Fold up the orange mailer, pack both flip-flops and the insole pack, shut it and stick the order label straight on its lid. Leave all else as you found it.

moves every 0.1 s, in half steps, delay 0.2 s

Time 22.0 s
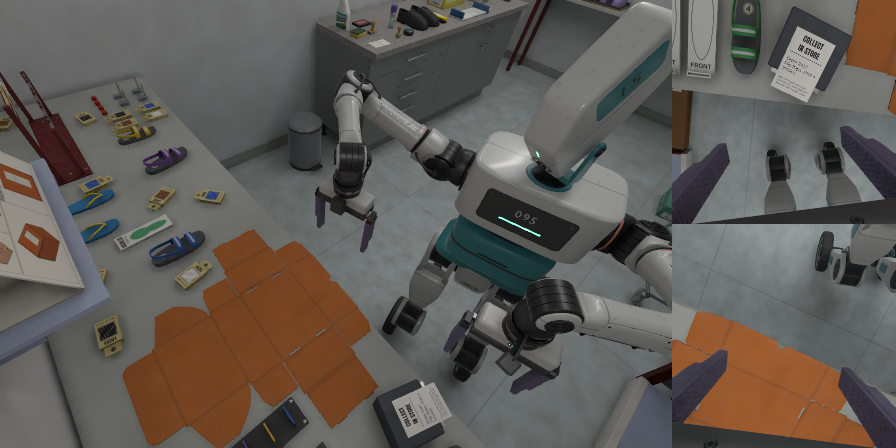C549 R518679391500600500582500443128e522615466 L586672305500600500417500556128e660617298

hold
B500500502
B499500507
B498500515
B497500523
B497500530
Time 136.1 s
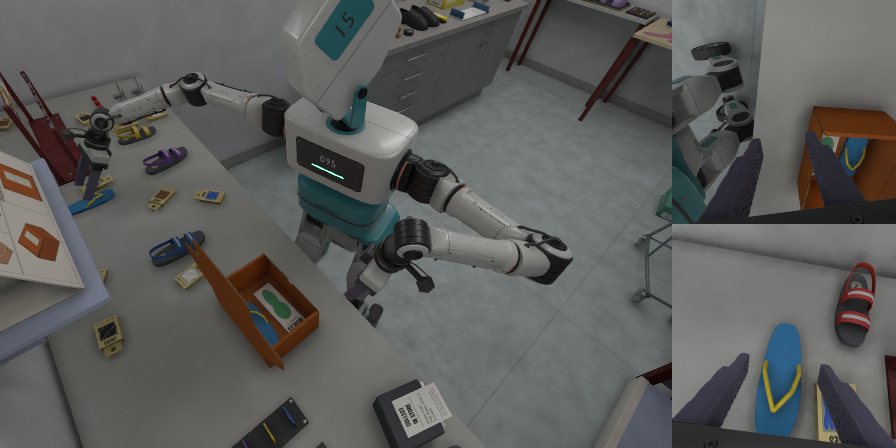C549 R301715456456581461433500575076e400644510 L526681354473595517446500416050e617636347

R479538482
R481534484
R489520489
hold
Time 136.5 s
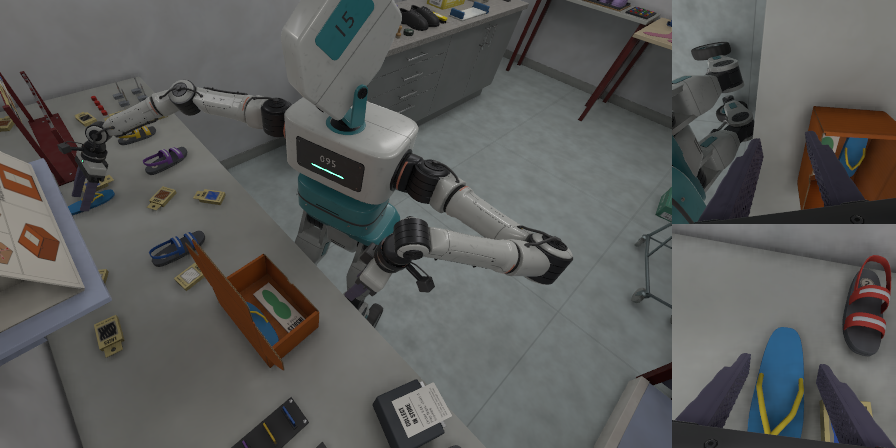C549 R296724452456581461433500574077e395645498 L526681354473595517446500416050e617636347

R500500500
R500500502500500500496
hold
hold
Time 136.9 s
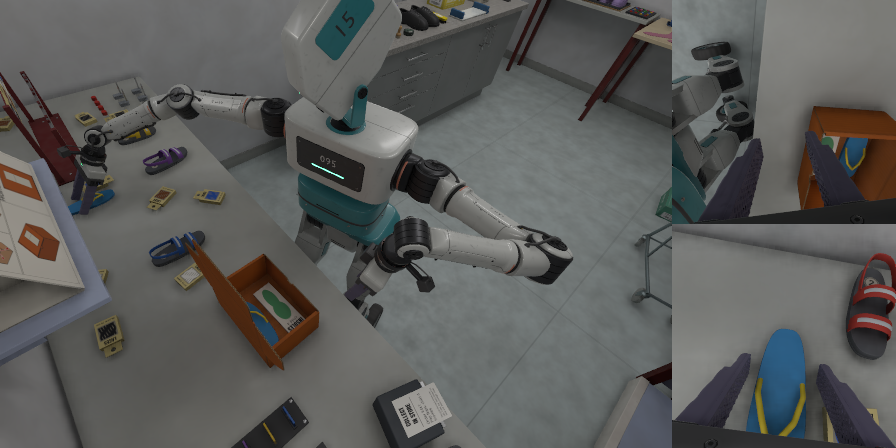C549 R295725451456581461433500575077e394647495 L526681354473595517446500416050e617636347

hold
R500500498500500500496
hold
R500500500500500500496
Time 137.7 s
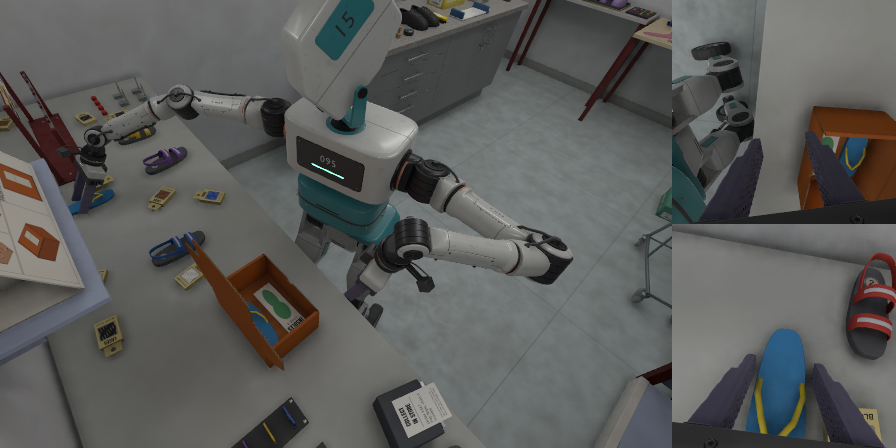C549 R295725451456581461433500574060e394647494 L526681354473595517446500416050e617636347

hold
R500500500500500500496
hold
R500500500500500500496
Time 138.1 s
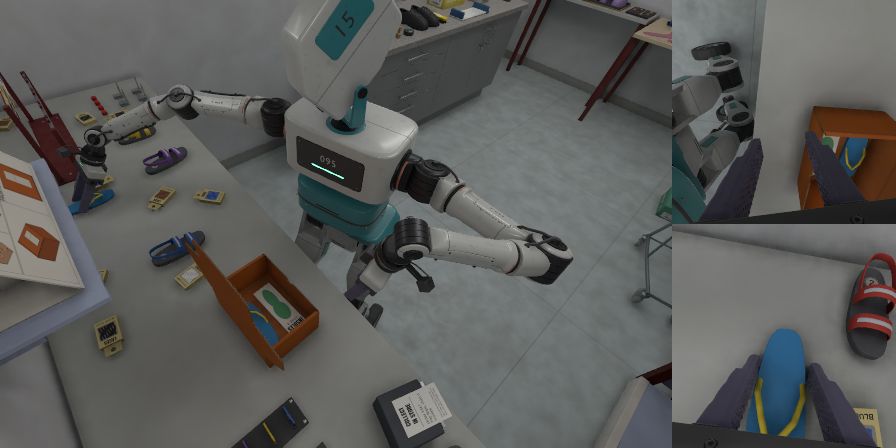C549 R295725451456581461433500574053e394647494 L526681354473595517446500416050e617636347

hold
hold
R500500500500500500496
R500500500500500500496
R500500500500500500505
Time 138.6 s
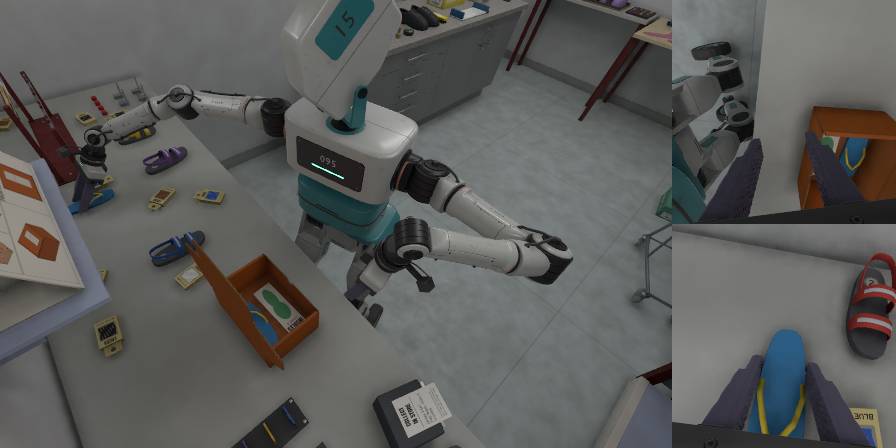C549 R295725451456581461433500574050e394647494 L526681354473595517446500416050e617636347

hold
R500500500500500500505
hold
R500500500500500500505
R502500500
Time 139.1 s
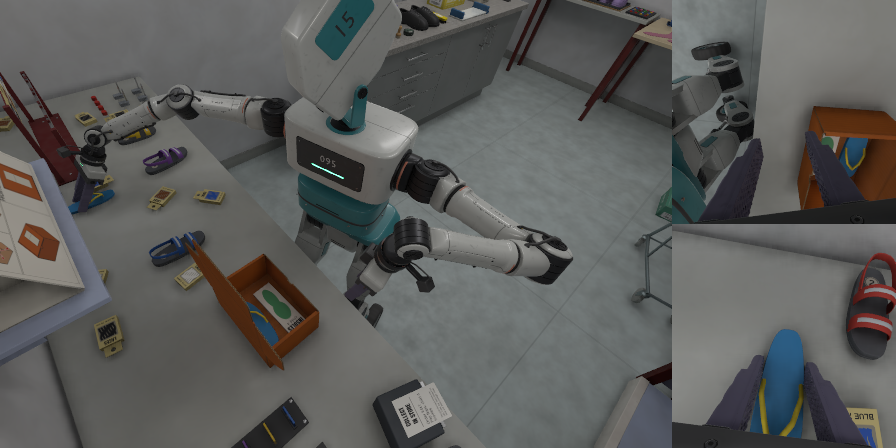C549 R295725451456581461433500574046e394647494 L526681354473595517446500416050e617636347

R502500502500500500505
hold
hold
R500498500500500500505
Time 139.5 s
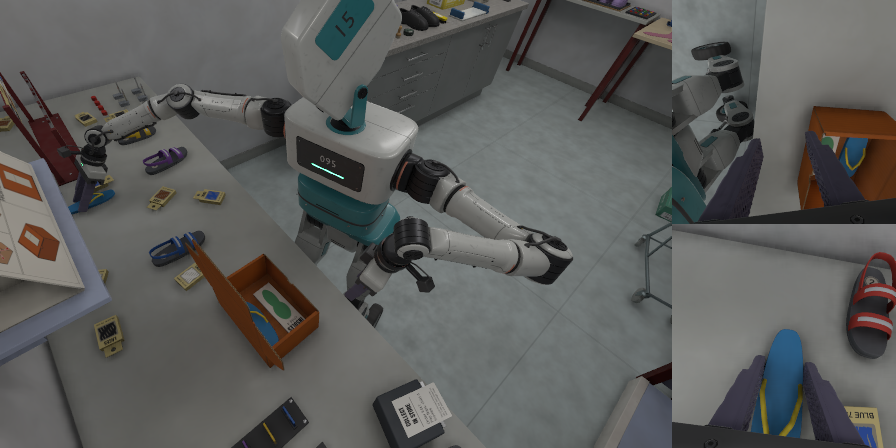C549 R295725451456581461433500574044e394647495 L526681354473595517446500416050e617636347

R502480502
R507450507
R515426511
R519414516
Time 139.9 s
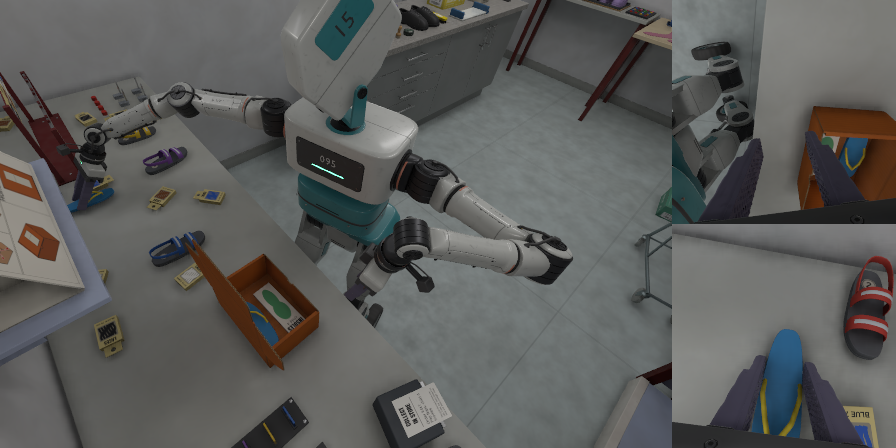C549 R296722452456581461433500574043e394646496 L526681354473595517446500416050e617636347

R525414516
R533416515500496498500
R550432504500488500505
R571460486502476500500e528522545
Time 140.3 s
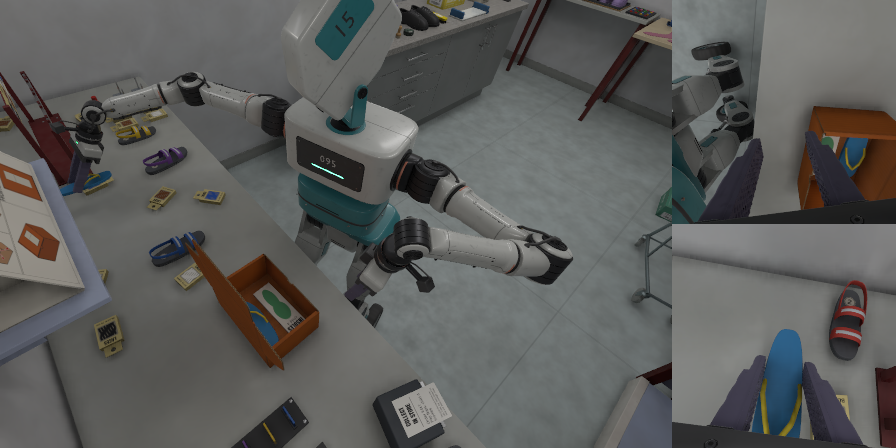C549 R301703455456581461433500574043e399643508 L526681354473595517446500416050e617636347

R589482469502468498500e531528541
R600494462502464498500
R604500459502462498500
R606502459502462498500
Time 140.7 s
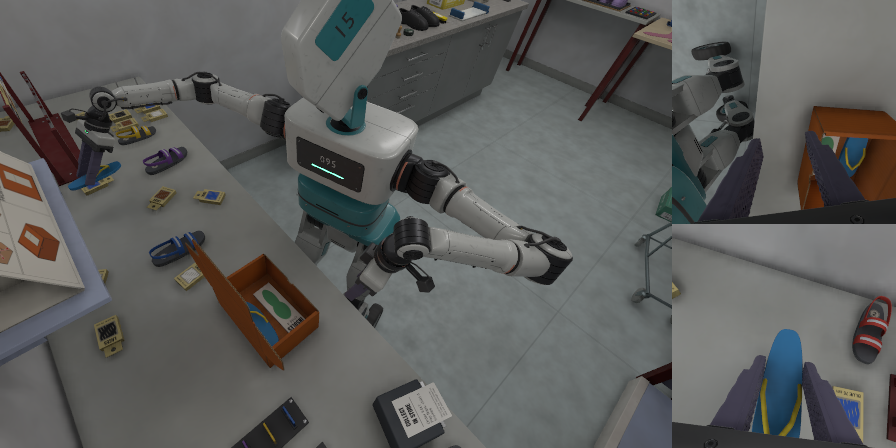C549 R317695451464581454421499561043e405647518 L526681354473595517446500416050e617636347

R606500457502460498500e518516520
R608502457502460498500e515514515
R608502455502460496500e511510511
R606502457502460496500e507506507
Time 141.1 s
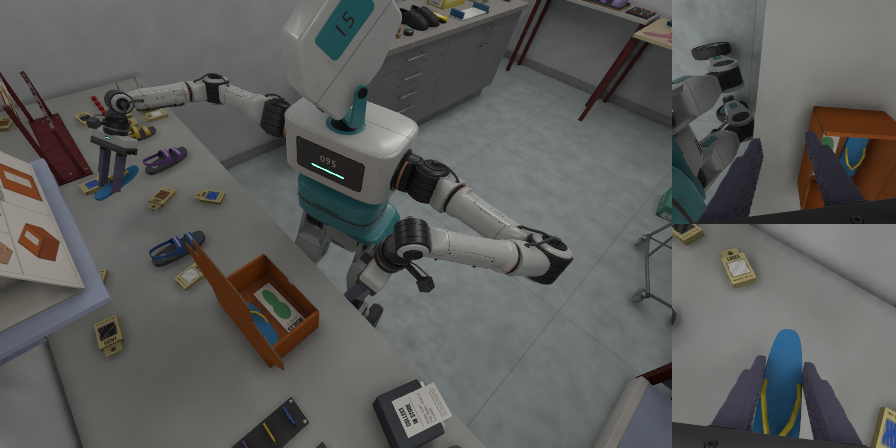C549 R340695442477582448407497536042e411652525 L526681354473595517446500416050e617636347

R606500457502462498500e504506502
R606500459502462498500
R606500459502462498500
R606500459502462498500
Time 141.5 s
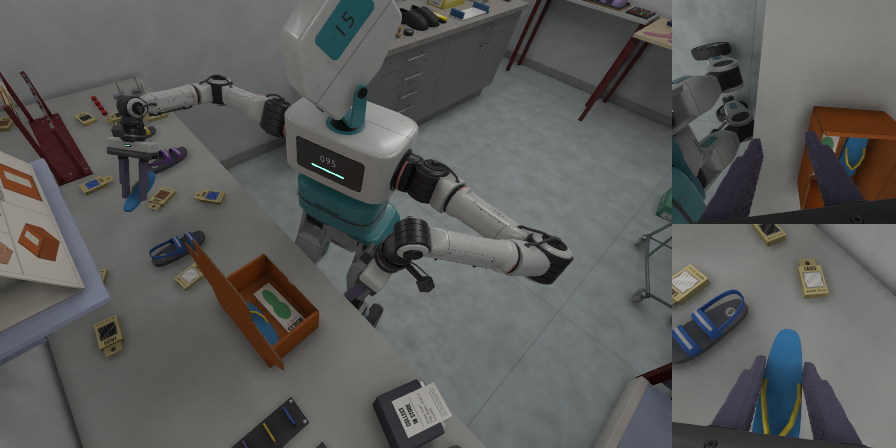C549 R363695432493583445400497509042e413654527 L526681354473595517446500416050e617636347

R606498459502462498500
R604498459502462498500e482490480
R602500458502462498500e478490476
R602498458502464498500e474482472
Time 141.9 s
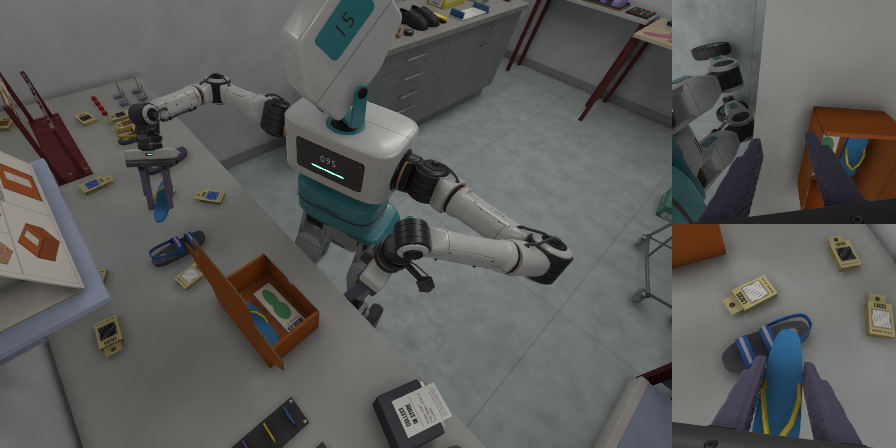C549 R386694423509585447402498480042e412652526 L526681354473595517446500416050e617636347

R600498458502466498500e471476465
R600498454502470498500
R597498450500474498500
R593500448500476498500
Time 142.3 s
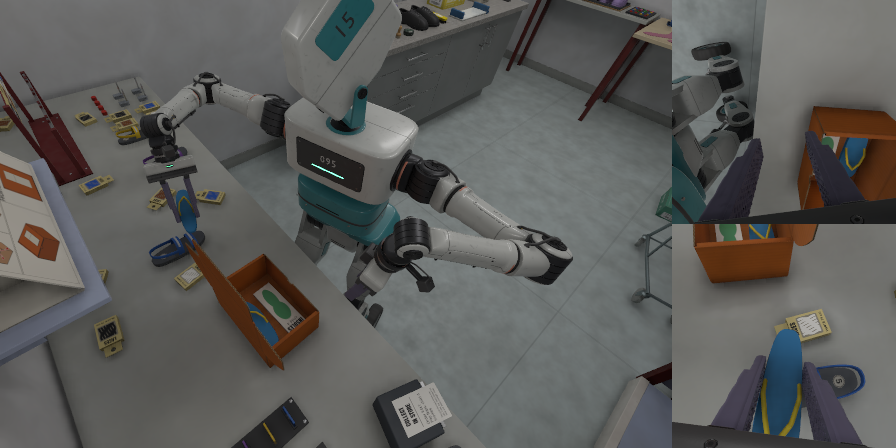C549 R409694413523586454411499454042e406648519 L526681354473595517446500416050e617636347

R589500445500480498500
R587498441500484498500
R585498439500488498500e471454411
R584498437500492498500e480448402
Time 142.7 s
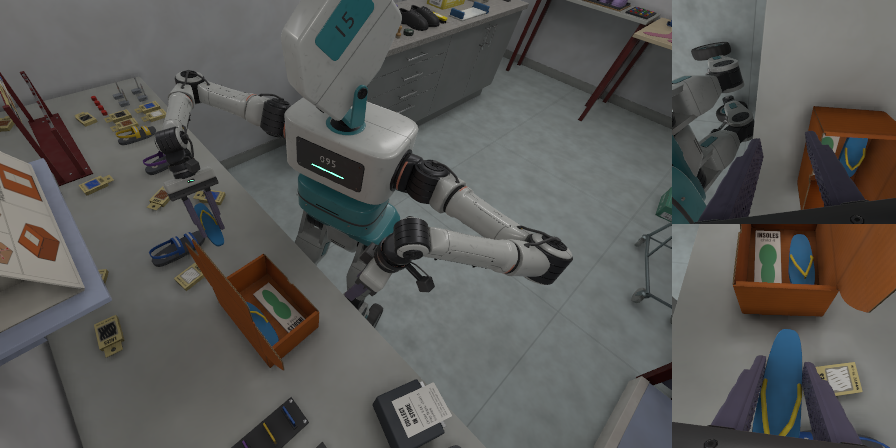C549 R429694401531586459420501440042e398640505 L526681354473595517446500416050e617636347

R582498435500494498500
R580498431500494498500
R580498431500494498500
R580500431498496498500
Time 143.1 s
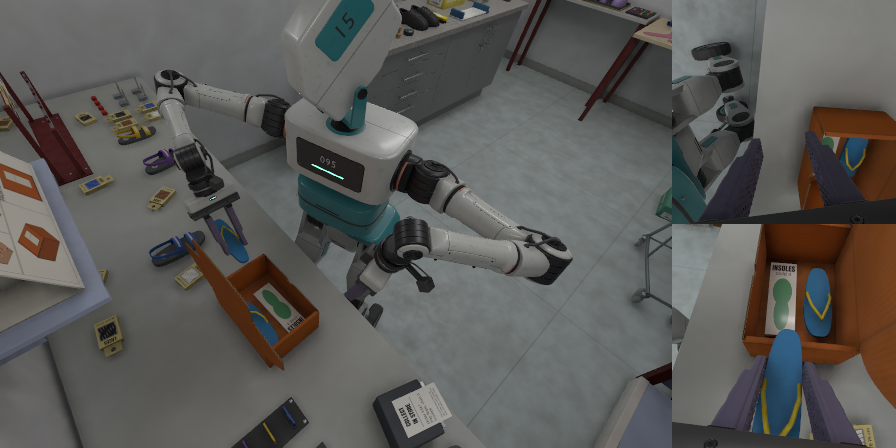C549 R448694387535586463425502434042e393630483 L526681354473595517446500416050e617636347

R578500428498498498500
R575498426500498498500e531476392
R573500424e541478395
R571502422500500498500e547488400
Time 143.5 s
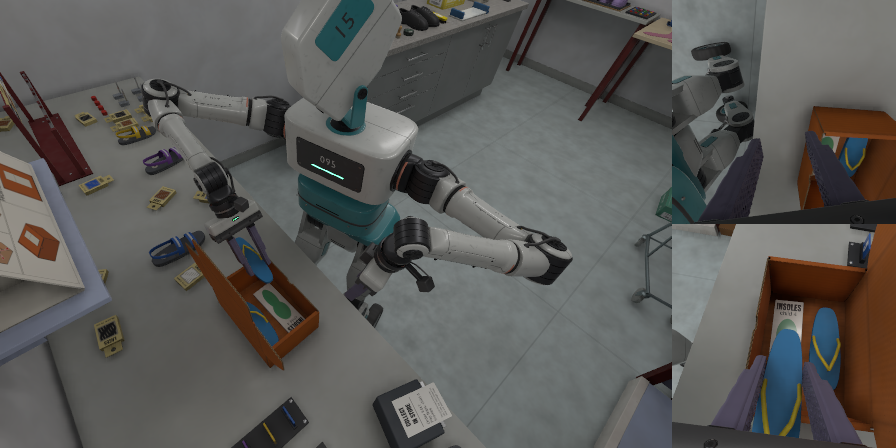C549 R466694372537586465427504432042e395623457 L526681354473595517446500416050e616636347

R553500438500502496500
R525498468
hold
hold
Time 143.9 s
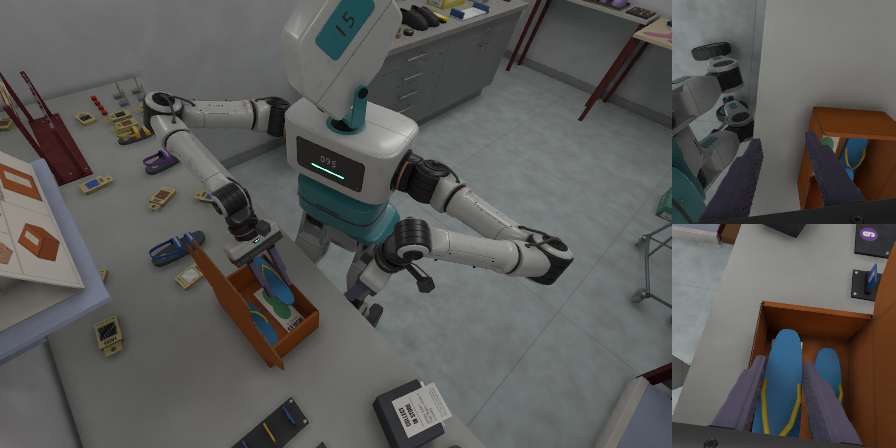C549 R480695358539586466427506431042e404620436 L526681354473595517446500416050e617636347

hold
hold
hold
R496498500
hold
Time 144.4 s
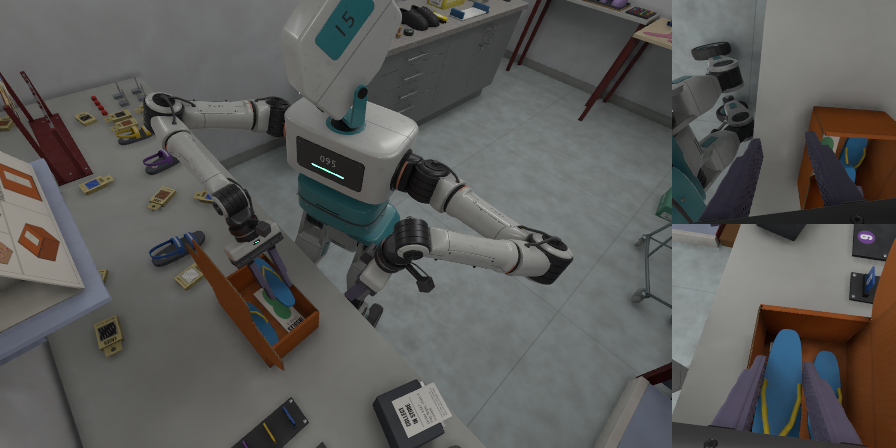C549 R479695357539585466427506432042e405621436 L526681354473595517446500416050e617636347

R498500498
hold
R500500500
R502504500
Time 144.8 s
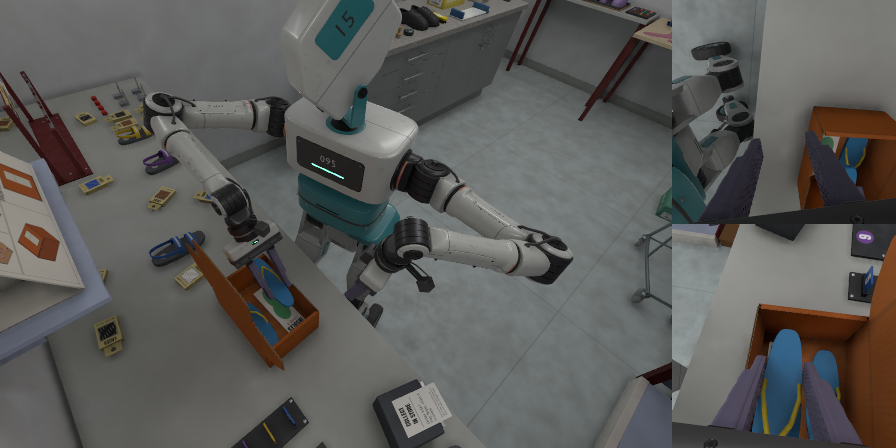C549 R479695357539585465427506432042e405621436 L526681354473595517446500416050e617636347

R508528495
R513556489
R509570491
R502572498
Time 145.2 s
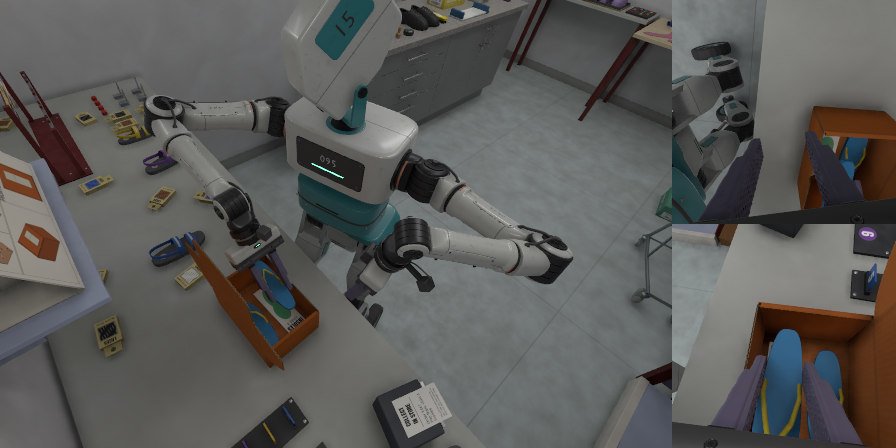C549 R480699356539586466427506432042e405622434 L526681354473595517446500416050e617636347

R500564502
R500554502e505516488
R500544500e507516487
R500536498500500502520e505516488
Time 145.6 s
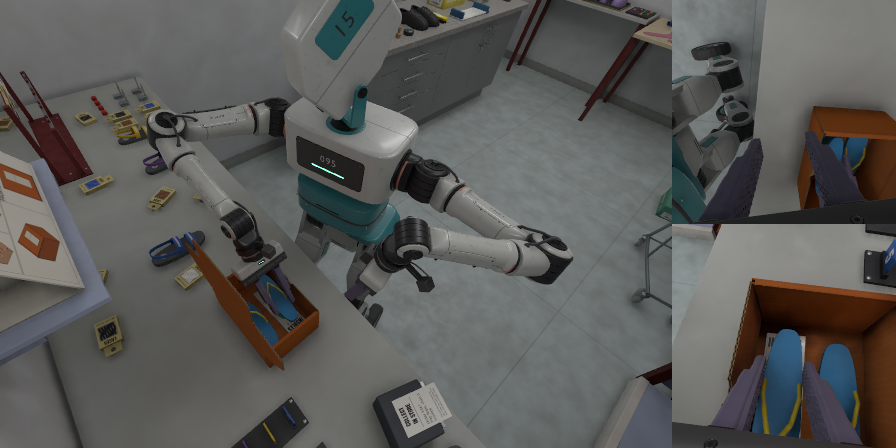C549 R481714356539585466427506432042e406629430 L526681354473595517446500416050e617636347

R500522500
hold
hold
hold
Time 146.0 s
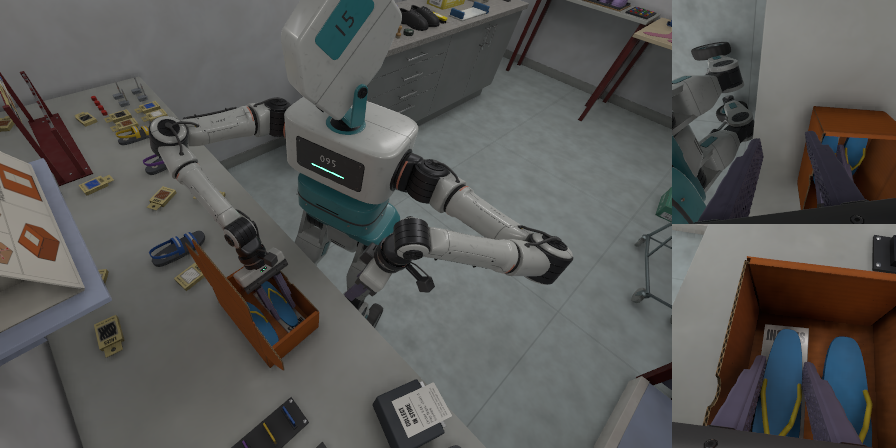C549 R481721355538586466427505432042e407632428 L526681354473595517446500416050e617636347

hold
hold
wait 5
R491466507
R483434517
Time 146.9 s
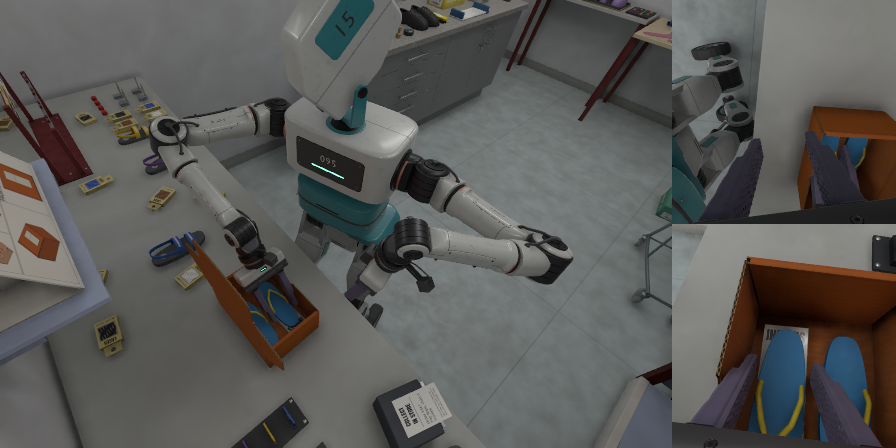C549 R481720355538586466427505432062e407632428 L526681354473595517446500416050e617636347

R478422520
R474426524500500500508
R465428537
R453432554498498504506e471468582
